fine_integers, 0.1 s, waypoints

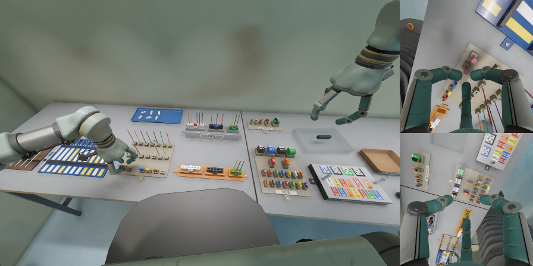R 395 -426 289, 0 0 -100, -93 36 0, 58, tips 0 -37 146, 32 19 147, -32 18 147. L 413 274 58, 0 0 -100, 63 77 0, 17, tips 0 16 133, 15 -8 133, -14 -8 133. Base. Camera 103 -8 567, 67 -6 -74, -9 -100 0
39499,-42623,28878,17683,-25915,28,5802,0,-3714,14638,3225,1887,14668,-3153,1844,14657,41313,27421,5830,-10558,-29577,57,1701,0,1646,13258,1472,-821,13277,-1398,-820,13251,0,0,0

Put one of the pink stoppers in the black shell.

39480,-42692,28867,17713,-25968,-62,5738,0,-3719,14635,3301,1935,14681,-3044,1708,14563,41207,27375,4284,-10560,-29577,59,1626,0,1633,13269,1466,-809,13283,-1417,-841,13267,15,-23,1
